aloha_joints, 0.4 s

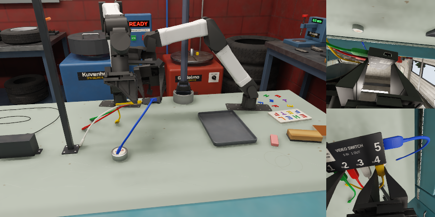R joints 19 -10 109 55 94 102, 373 -157 170, 44 8 -89, 89 9 45, 19. L joints 79 40 62 73 156 78, 283 -113 138, 91 14 -40, -11 99 9, 59. Camera 1056 -8 493, -89 -8 -46, -8 100 -1
[1.375, 0.690, 1.079, 1.275, 2.730, 1.364, 0.79, 0.340, -0.178, 1.901, 0.960, 1.643, 1.787, 0.25]

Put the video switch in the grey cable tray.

[1.375, 0.690, 1.078, 1.254, 2.716, 1.361, 0.66, 0.339, -0.178, 1.901, 0.970, 1.659, 1.787, 0.12]
